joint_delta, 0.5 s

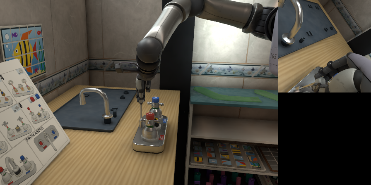R joints 107 13 52 81 96 93 -25, 520 -99 125, 3 0 -100, -9 -100 0, 7, tips 13 29 104, 20 47 106, 5 49 105, -8 36 46. Torso joints 825. Base. Camera 626 705 396, -12 -95 -29, -99 12 1

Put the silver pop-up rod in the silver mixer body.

R495502496501497494502493t503513496i498492497m501494498r500500500 B500500500
